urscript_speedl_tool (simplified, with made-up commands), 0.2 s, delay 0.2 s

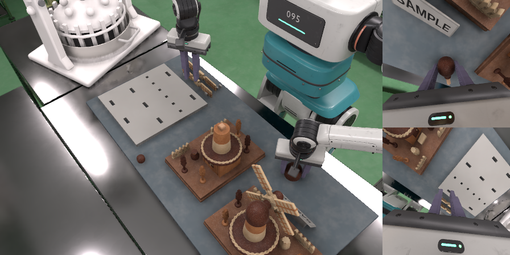R -47 817 913, 1 100 0, -92 1 38, 23. L 265 968 616, 6 98 20, -96 0 29, 51. Base. Camera 997, -5 77 64, 100 6 0

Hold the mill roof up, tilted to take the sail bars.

right: speedl(in_tool([-0.070, -0.038, 0.055, -0.23, -0.18, -0.55]), a=5)
right: rq_move(203)
left: speedl(in_tool([-0.040, 0.052, -0.180, -0.61, -0.01, 0.19]), a=5)
left: rq_move(173)
set_base([0.000, 0.000, 0.00])
